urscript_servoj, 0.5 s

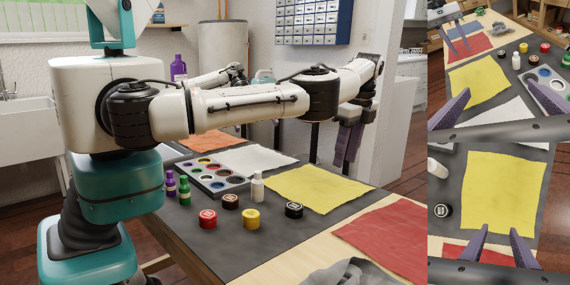R joints 94 22 -87 46 -84 93 -71, 621 -201 118, -1 12 -99, 99 11 0, 48. L joints 70 35 -54 69 -64 88 -72, 532 92 166, -16 -78 -60, -97 23 -5, 128. Torso joints 322. Base. Camera -80 -752 448, 44 84 -31, 88 -47 -3
servoj([1.6335, 0.3823, -1.5180, 0.8100, -1.4659, 1.6290, -1.2463]) # right
rq_move(159) # right
servoj([1.2234, 0.6045, -0.9363, 1.2098, -1.1234, 1.5443, -1.2628]) # left
rq_move(0) # left
set_torso([0.322])
set_base([0.000, 0.000, 0.0000])

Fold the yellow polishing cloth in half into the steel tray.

servoj([1.4342, 0.2659, -1.2221, 0.9575, -1.3405, 1.5393, -0.9570]) # left
set_base([0.000, 0.000, 0.0003])
